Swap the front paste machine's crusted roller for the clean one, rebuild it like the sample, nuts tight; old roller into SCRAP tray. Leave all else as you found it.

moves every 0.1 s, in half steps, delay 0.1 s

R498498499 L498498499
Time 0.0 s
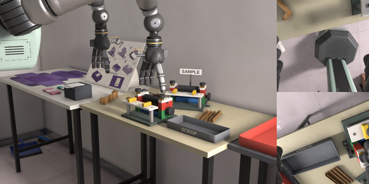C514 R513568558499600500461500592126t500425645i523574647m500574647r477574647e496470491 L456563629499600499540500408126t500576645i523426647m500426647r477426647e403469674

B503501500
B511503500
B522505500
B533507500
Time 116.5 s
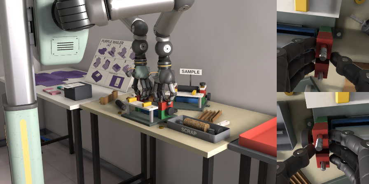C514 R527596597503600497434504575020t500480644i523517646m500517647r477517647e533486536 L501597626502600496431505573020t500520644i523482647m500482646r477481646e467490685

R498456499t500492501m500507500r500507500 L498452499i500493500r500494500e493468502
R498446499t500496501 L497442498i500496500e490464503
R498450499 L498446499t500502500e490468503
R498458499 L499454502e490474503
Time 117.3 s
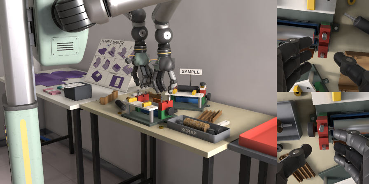C514 R527583597503600497434504575034t500473645i523525646m500525647r477525647e532477533 L501582626502600495431505573034t500527645i523475647m500475646r477475646e464480685

R515492493500492500500t500497500i500503500m500504500r500504500 L486494509501514498500t500504500i500496500m500496500r500497500
R538488486500480500500t500493500i500507500m500507500r500507500 L470490520501530498500r500496500
R561488478499468502500t500490500i500510500m500510500r500510500 L457490528503548500500
R579494471499456502500t500488500i500512500m500511500r500511500 L451494533503562500500
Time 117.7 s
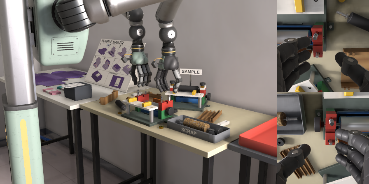C514 R533581595503600498427504568042t500470645i523529646m500529647r477529647e532476531 L497581629502600496443505582039t500529645i523472647m500472647r477472646e461479688

R592496466500444503500t500487500i500512500m500512500r500512500 L449498535503572500500
R597496467500436503500t500487500i500512500m500512500r500512500e498488486 L449500535504576498500e464488525
R595498466500432500500t500487500i500512500m500512500r500512500e500498493 L452504532504576498500e467488521
R595502466500430500500e505516494 L455510531504576501500
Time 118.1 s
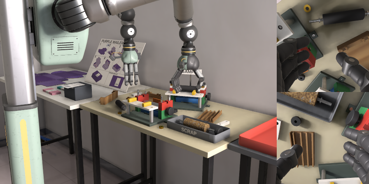C514 R553581588501600498405502531069t500456645i523543646m500542647r477542647e532474526 L486581637502600497495503600041t500530645i523471647m500471647r477471646e452477694

R592510466499428502500e508534499 L457520528503576502500
R592520466499426502500e511546506 L464528525503578500500
R585538469502430501500e511554516 L470540520503578500500
R576554471502434501500e509564522 L477548515502576501500
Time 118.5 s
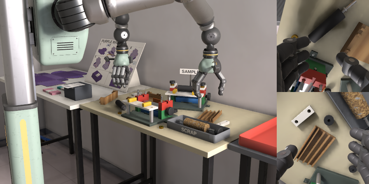C514 R574584581500600499402500478082t500450645i523549646m500549647r477549647e534480525 L478586643501600498551501586041t500530645i523471647m500471647r477471646e446477699

R557570477500440500500e506572532 L483554510502574501500e504546508
R538578486501446498500e503574532 L488558506503570500500e507556508
R520572493501458498500e499564529 L490554503503558500500e510550503
R507554498501474498500 L494542501500542500500e510534497
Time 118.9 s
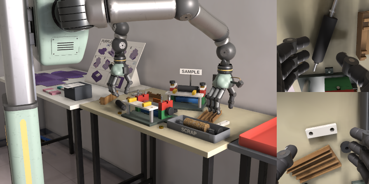C514 R585600577499600500420499440082t500449645i523549646m500549647r477549647e535494531 L475599645499600500588501548041t500530645i523471647m500471647r477471646e447486700

R500528497500486497500 L497524500500524500500e507518498
R497508498 Le504506498
L498498499
hold
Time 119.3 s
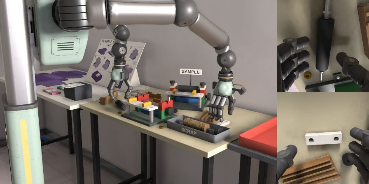C514 R586606577500600500426500432082t500449645i523549646m500549647r477549647e535499533 L474603645499600500594501534041t500530645i523471647m500471647r477471646e448491700

hold
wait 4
L500508500
L502518501
L500526500
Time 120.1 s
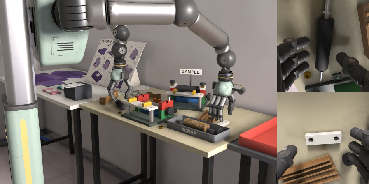C514 R586606577500600500426500433082t500449645i523549646m500549647r477549647e535499533 L474604646499600500594501534041t500530645i523471647m500471647r477471646e448491700

L498530499e502532501
L498530499e496542505
L498528499e498536503
L498516499
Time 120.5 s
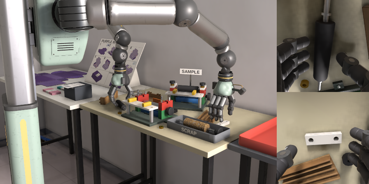C514 R586606577500600500426500433082t500449645i523549646m500549647r477549647e535499533 L475611646499600500594501534041t500530645i523471647m500471647r477471646e448498700

L498506499
hold
hold
L497498498t500498500i500502500m500502500r500501500
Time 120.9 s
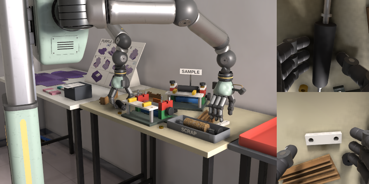C514 R586606577500600500426500433082t500449645i523549646m500549647r477549647e535499533 L475613646499600500594501534041t500530645i523471647m500471647r477471646e448500700

Lt500495500i500506500m500505500r500505500
Lt500491500i500509500m500508500r500508500
Lt500490500i500506500m500510500r500511500
Lt500495500i500506500m500505500r500505500
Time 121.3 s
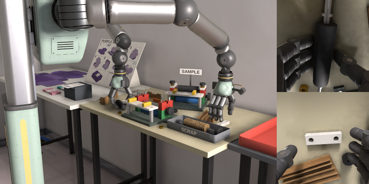C514 R586606577500600500426500433082t500449645i523549646m500549647r477549647e535499533 L474613646499600500594501534031t500525645i523477647m500476647r477476646e448500700

Lt500495500i500505500m500505500r500505500
Lt500494498i500504499m500503499r500502499
Lt500482493i500509497m500509497r500508497
Lt500472487i500513495m500514495r500513495
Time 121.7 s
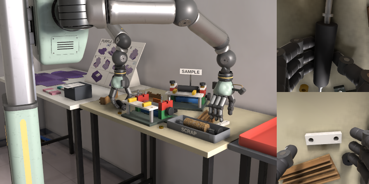C514 R586606577500600500426500433082t500449645i523549646m500549647r477549647e535499533 L474613646499600500594501534025t500523645i523480647m500480647r477480647e448500700

Lt500475489m500512496r500512496
Lm500513496r500513496
L498494499t500478490r500512496
L498480499m500512496
L498462499t500478491i500512496
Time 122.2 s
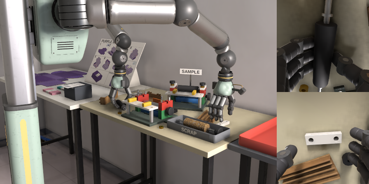C514 R586606577500600500426500433082t500449645i523549646m500549647r477549647e535499533 L474613646499600500594501534023t500521644i523481647m500480646r477480646e448500700

L500440497500496500500t500479491
L505420494500492500500
L512408487500488500500i500511496e499440494
L524406478500484500500e510438487
